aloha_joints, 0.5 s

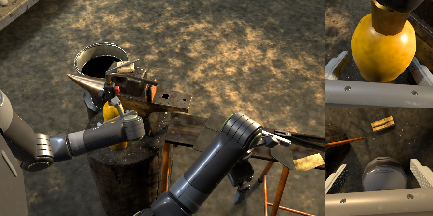R joints 54 -18 63 -6 -115 23, 599 18 349, 0 0 -100, 0 -100 0, 110. L joints 6 11 85 -40 -100 -84, 404 462 161, -15 76 -63, 98 18 -1, 106. Torso joints 727. Camera 285 -322 1127, 24 61 -76, 94 -35 1
[0.111, 0.194, 1.483, -0.691, -1.737, -1.465, 0.96, 0.947, -0.310, 1.097, -0.101, -2.003, 0.405, 1.00, 0.727]

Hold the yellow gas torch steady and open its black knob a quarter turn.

[0.107, 0.193, 1.487, -0.696, -1.735, -1.463, 0.57, 0.946, -0.310, 1.098, -0.102, -2.004, 0.404, 1.00, 0.727]
